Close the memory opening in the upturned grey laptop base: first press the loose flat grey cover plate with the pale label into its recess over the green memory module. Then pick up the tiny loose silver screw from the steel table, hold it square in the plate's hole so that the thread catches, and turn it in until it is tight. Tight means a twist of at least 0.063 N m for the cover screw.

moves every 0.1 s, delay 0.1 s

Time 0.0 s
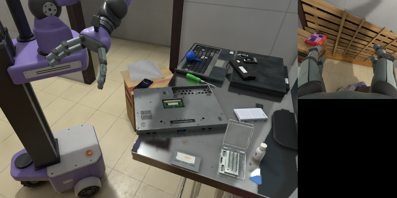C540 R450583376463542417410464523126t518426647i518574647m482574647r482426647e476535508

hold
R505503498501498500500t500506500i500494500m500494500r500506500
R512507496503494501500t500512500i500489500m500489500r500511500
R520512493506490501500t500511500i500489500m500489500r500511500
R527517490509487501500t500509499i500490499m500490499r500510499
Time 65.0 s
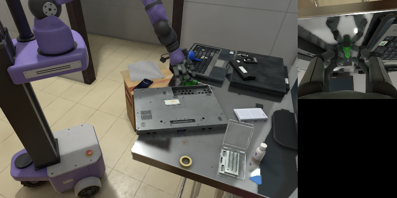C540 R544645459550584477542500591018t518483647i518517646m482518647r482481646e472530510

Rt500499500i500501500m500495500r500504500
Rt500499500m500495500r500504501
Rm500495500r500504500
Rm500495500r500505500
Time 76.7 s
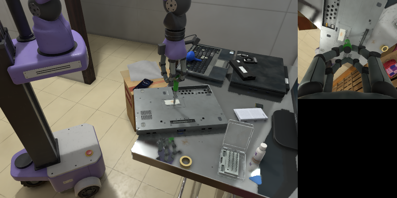C540 R519608405500600501536501407013t518486646i518515646m482504645r482495645e459497438

R500501507500532500500
R500501507500532501500
R500501506500532501500
R500501506500532500500
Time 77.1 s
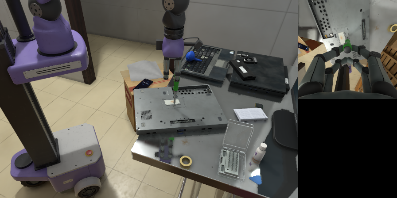C540 R519608408501600501488501401013t518486646i518515646m482504645r482495645e461497444

R501501505500532500500
R502501504500532500500
R504501504500532501500
R504500504500530501500
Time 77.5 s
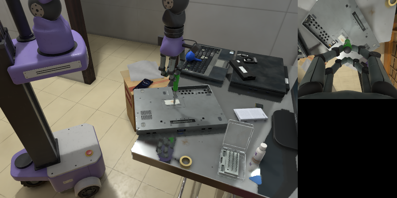C540 R519608410501600500443501418013t518486646i518515646m482504645r482495645e463497449

R503500502500518500500
R501501501500506500500
hold
hold
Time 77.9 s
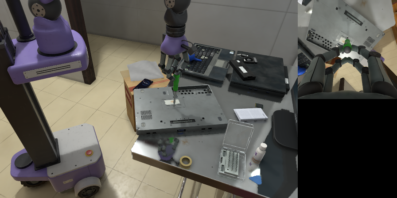C540 R520608411501600500422501438013t518486646i518515646m482504645r482495645e465499452

R500500500
R499499499500496500500
R497499497500479500500
R495500495500461500500e492495482
